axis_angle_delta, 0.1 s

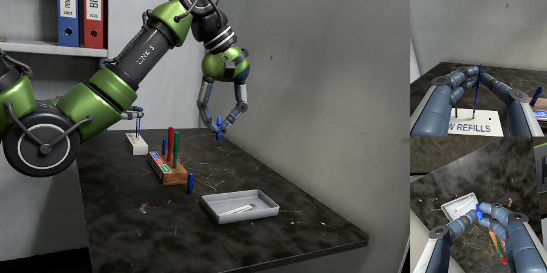R 588 -121 1000, 0 0 -100, -98 21 0, 0, tips 0 -9 145, 12 10 147, -12 6 145. L 500 404 891, 100 9 -1, 9 -100 1, 0, tips 0 9 145, 12 -8 147, -12 -9 147. Base. Camera 347 -709 1161, 33 90 -29, 94 -31 9

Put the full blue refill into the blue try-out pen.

right position: 0.0 0.0 0.0; thumb: 0.0 0.3 -0.1; index: 0.0 -0.6 -0.3; middle: 0.0 -0.1 0.0
left position: 2.7 -3.7 3.3; rotation: -0.21 0.93 0.32 7.9; gripper: 0.0; thumb: 0.0 -0.4 -0.2; index: 0.0 0.4 -0.1; middle: 0.0 0.3 -0.1
base: 0.0 0.0 0.0
